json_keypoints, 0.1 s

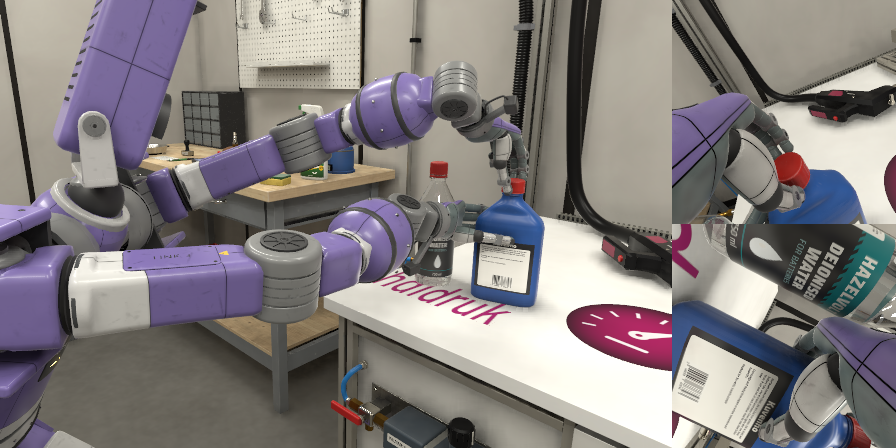R 749 248 126, 98 -6 -18, 6 100 0, 57, tips 15 8 125, 21 81 125, 4 79 125, -13 79 122. L 759 242 227, 31 8 -95, -56 -79 -25, 37, tips 15 -19 124, 24 -72 125, 7 -71 126, -10 -41 66. Camera 465 -666 393, -2 96 -26, 100 2 0
{"right": {"points": [630.9, 255.6, 147.5, 746.3, 209.5, 126.1, 751.2, 286.4, 126.0], "thumb": [14.5, 7.9, 124.6], "index": [20.7, 80.5, 125.3], "middle": [3.5, 79.4, 125.1], "ring": [-12.8, 78.8, 121.9]}, "left": {"points": [722.5, 231.5, 340.8, 743.3, 219.3, 219.8, 775.5, 264.1, 234.3], "thumb": [15.2, -19.1, 124.5], "index": [23.5, -71.6, 125.3], "middle": [6.5, -70.5, 125.6], "ring": [-9.5, -40.5, 65.7]}}

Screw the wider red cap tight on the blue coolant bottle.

{"right": {"points": [630.8, 255.2, 147.7, 746.7, 216.7, 126.3, 750.7, 278.7, 126.3], "thumb": [15.8, 43.3, 117.7], "index": [20.5, 64.6, 123.2], "middle": [3.9, 66.1, 122.2], "ring": [-12.5, 73.8, 121.3]}, "left": {"points": [722.5, 231.3, 340.8, 747.7, 225.2, 221.8, 771.1, 257.7, 232.3], "thumb": [15.2, -26.1, 123.5], "index": [23.5, -69.6, 125.3], "middle": [6.5, -67.5, 124.6], "ring": [-9.5, -40.5, 65.8]}}
